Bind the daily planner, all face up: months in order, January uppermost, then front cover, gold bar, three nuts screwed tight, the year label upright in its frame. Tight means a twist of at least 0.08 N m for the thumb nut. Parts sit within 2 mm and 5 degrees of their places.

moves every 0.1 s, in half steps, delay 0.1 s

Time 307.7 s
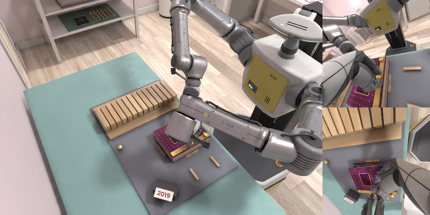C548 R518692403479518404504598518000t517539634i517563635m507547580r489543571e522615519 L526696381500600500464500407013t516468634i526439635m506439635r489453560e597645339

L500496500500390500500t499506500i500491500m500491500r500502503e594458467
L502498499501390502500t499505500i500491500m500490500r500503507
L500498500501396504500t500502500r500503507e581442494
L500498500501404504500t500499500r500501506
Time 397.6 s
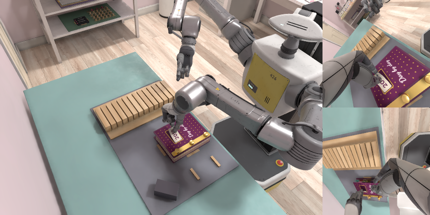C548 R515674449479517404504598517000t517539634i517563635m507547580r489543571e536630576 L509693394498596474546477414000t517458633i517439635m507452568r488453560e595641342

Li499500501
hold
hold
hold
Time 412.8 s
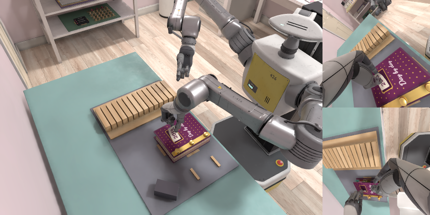C548 R515674449479517404504598517000t517539634i517563635m507547580r489543571e536630576 L510692394502596474557477421000t517461634i517437636m507453580r489457571e596640342

L504500502500496500500
L506502501500496500500i500501500
L506502498498496501500
L504502499
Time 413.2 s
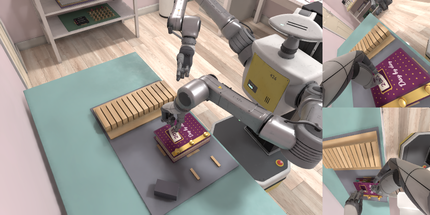C548 R515674449479517404504598517000t517539634i517563635m507547580r489543571e536630576 L510692395503596474559477422000t517461634i517438636m507453580r489457571e596640342

L503500500501498502500
hold
hold
hold
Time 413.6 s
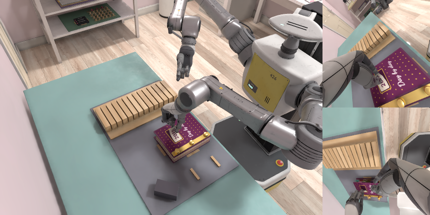C548 R515674449479517404504598517000t517539634i517563635m507547580r489543571e536630576 L510693394503596474560477423000t517461634i517438636m507453580r489457571e597640341

hold
hold
Li500500499
hold
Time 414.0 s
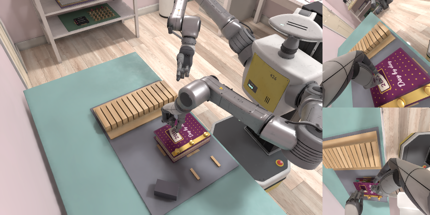C548 R515674449479517404504598517000t517539634i517563635m507547580r489543571e536630576 L510693394503596474560477423000t517461634i517438636m507453580r489457571e597640341

hold
hold
hold
Li500500501
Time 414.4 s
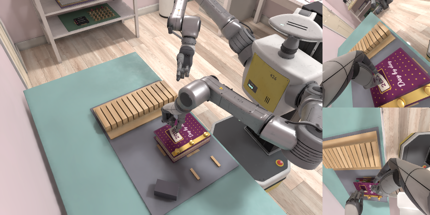C548 R515674449479517404504598517000t517539634i517563635m507547580r489543571e536630576 L510693394503596474560477423000t517461634i517438635m507453580r489457571e597640341

L503500500501500502500
L503502500505500504500
L503504500506500505500
L502504499506500505500e505506494
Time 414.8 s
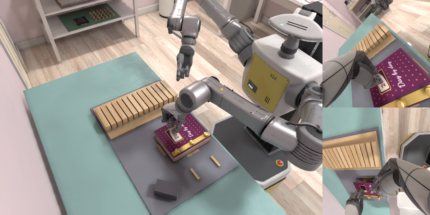C548 R515674449479517404504598517000t517539634i517563635m507547580r489543571e536630576 L510694395501597476560480423000t517461634i517438636m507453580r489457571e597640341

L500504500508500504500
L502504499508500504500
L503504498508500504500
L504502499507500507500
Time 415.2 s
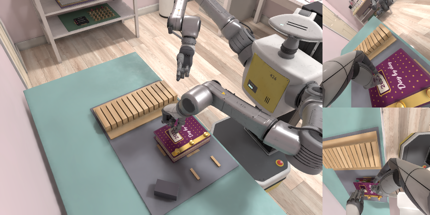C548 R515674449479517404504598517000t517539634i517563635m507547580r489543571e536630576 L510695395498598481561486422000t517461634i517438636m507453580r489457571e599642339

L503502500507500507500
L502504499505500504500i499499500
L502502499504500502500
L502500499
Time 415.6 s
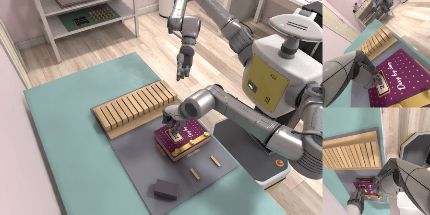C548 R515674449479517404504598517000t517539634i517563635m507547580r489543571e536630576 L510696395495599485561491421000t517461634i517438636m507453580r489457571e601644336

Li500500499
hold
L503498500
hold
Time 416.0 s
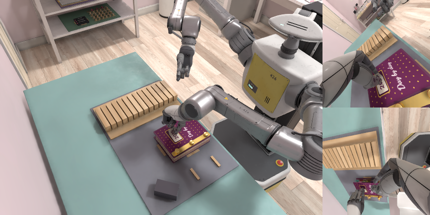C548 R515674449479517404504598517000t517539634i517563635m507547580r489543571e536630576 L510696395494599486561492421000t517461634i517438635m507453580r489457571e602644336

hold
L502498499503500500500
L502498499504500502500i499500501
L503500498506500505500
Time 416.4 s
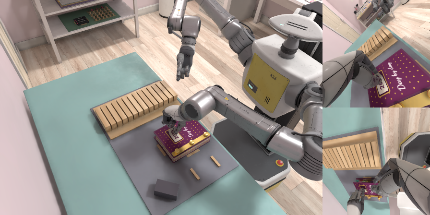C548 R515674449479517404504598517000t517539634i517563635m507547580r489543571e536630576 L510696395494599487561493421000t517461634i517438635m507453580r489457571e602645336

L502500496507500507500
L502500496509500506500
L502500496510500507500
L502500496510500507500
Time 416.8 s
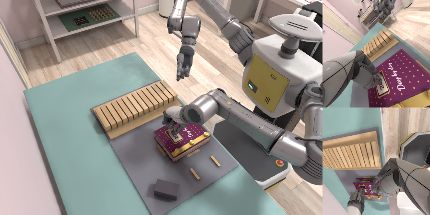C548 R515674449479517404504598517000t517539634i517563635m507547580r489543571e536630576 L510696395490599493561500421000t517461634i517438636m507453580r489457571e604647334

L504500495510500507500
hold
hold
hold
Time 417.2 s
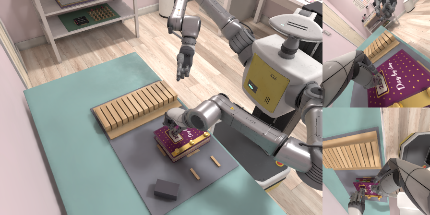C548 R515674449479517404504598517000t517539634i517563635m507547580r489543571e536630576 L510696394486599498561507421000t517461634i517438636m507453580r489457571e607650331

L501498502497500500500
L503496500495500496500
L501494502491500494500
L501492502490500493500i500500499
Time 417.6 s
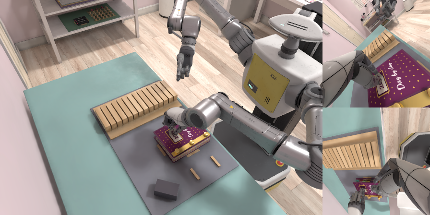C548 R515674449479517404504598517000t517539634i517563635m507547580r489543571e536630576 L510696394488599496561504421000t517461634i517438636m507453580r489457571e606649332

L501490502490500493500
L501490502490500493500
L501492502487500492500
L501492502487500492500
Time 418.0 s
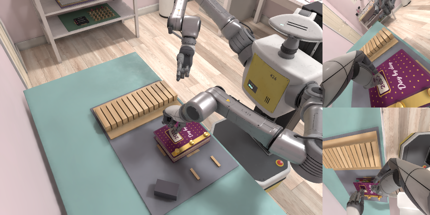C548 R515674449479517404504598517000t517539634i517563635m507547580r489543571e536630576 L510694394493599488561495421000t517461634i517438635m507453580r489457571e603646335

L503494500490500493500i499499501
L503492500491500494500
L502494499492500496500
L502496499495500496500
